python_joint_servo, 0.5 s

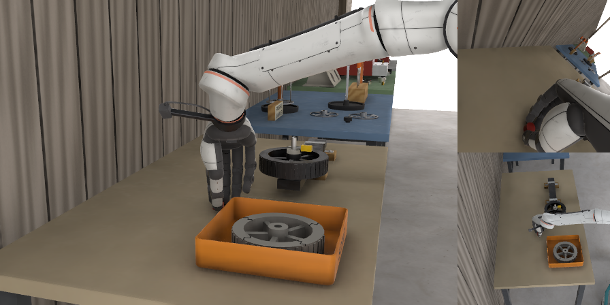R joints -2 59 50 -56 66 58, 878 -72 25, 0 -1 -100, 56 -83 1, 15, tips 22 45 177, 30 83 178, 5 80 179, -18 76 173, -39 79 155. Torso joints 491. Camera 269 808 382, 54 -81 -24, -83 -55 0
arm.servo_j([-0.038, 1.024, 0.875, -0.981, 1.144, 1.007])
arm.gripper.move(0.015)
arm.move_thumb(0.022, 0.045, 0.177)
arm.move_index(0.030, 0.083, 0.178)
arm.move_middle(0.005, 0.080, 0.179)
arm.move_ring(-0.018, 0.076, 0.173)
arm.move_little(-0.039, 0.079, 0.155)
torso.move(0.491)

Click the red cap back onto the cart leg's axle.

arm.servo_j([-0.032, 0.985, 0.863, -0.974, 1.188, 0.949])
arm.gripper.move(0.001)
arm.move_thumb(0.022, 0.059, 0.173)
arm.move_index(0.029, 0.075, 0.175)
arm.move_middle(0.006, 0.073, 0.176)
arm.move_ring(-0.018, 0.074, 0.173)
arm.move_little(-0.040, 0.077, 0.155)
